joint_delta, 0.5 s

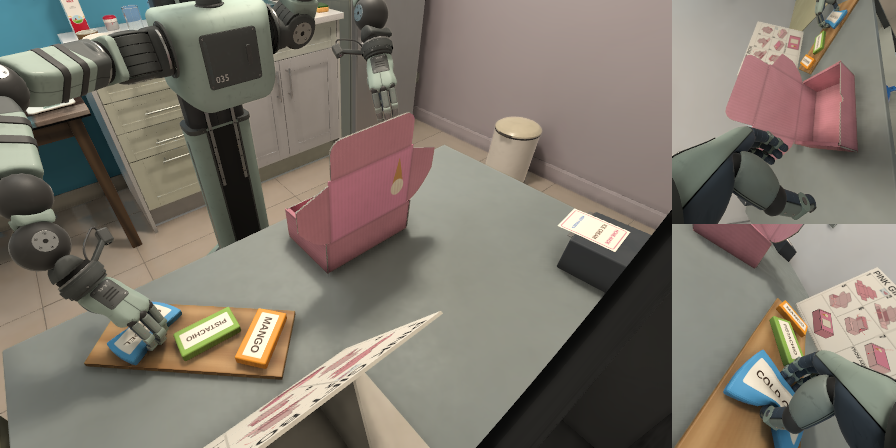R joints 110 60 42 71 23 -28 -94, 563 -426 842, 0 1 -100, 85 52 1, 37, tips 13 17 104, 17 66 105, 3 68 105, -11 67 102. L joints 163 9 6 122 -4 -5 -39, 494 160 1021, 12 15 -98, -80 60 -1, 60, tips 12 -3 104, 18 -76 105, 4 -76 105, -11 -76 102. Torso joints 690. Base. Camera 1056 -390 1379, -61 45 -65, 61 79 -3

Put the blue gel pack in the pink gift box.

R498501500501499500500473t500512498i500491499m500491500r500491500 L501500500500500500500501t500500500i500500500m500500500r500500500 B500500500
